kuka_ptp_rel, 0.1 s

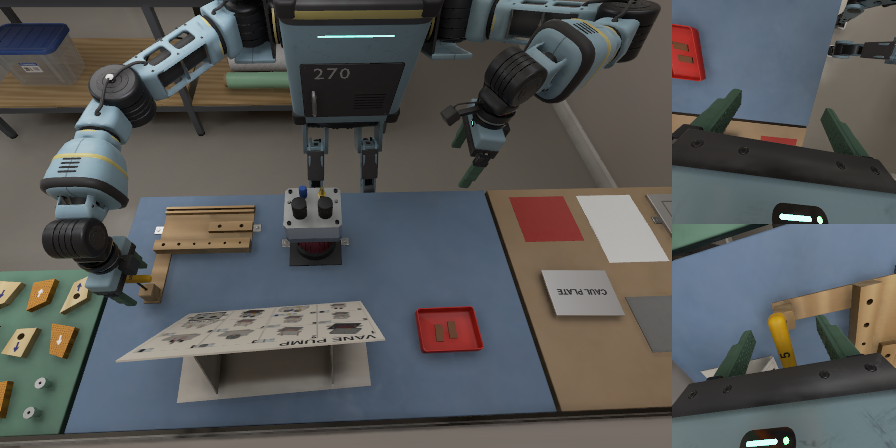R joints 99 51 -94 51 93 -79 -89, 571 -522 909, 0 0 -100, -100 2 0, 80. L joints 129 53 -99 119 -73 87 149, 401 216 1096, -1 -8 -100, -99 11 0, 104. Torso joints 473. Base. Camera 880 -94 1643, -52 5 -85, 6 100 2

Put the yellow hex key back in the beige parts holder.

R: PTP_REL {A1 1.28, A2 0.78, A3 0.39, A4 1.41, A5 -0.37, A6 -1.54, A7 0.65}
